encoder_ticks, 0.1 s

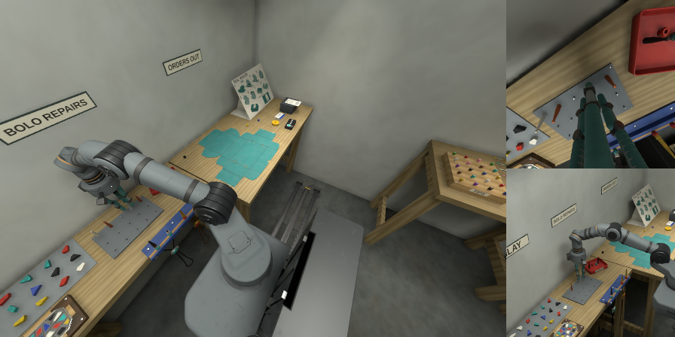R joints 24 -39 60 54 -23 78 -18, 681 56 897, 0 -1 -100, 18 -98 1, 28. Torso joints 767. Base. Camera -20 102 1598, 33 -57 -75, -86 -50 0
2325,1607,2735,2658,1791,2940,1844,28,767,0,0,2048

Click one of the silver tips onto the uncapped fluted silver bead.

2342,1585,2766,2657,1806,2899,1863,28,768,0,0,2048
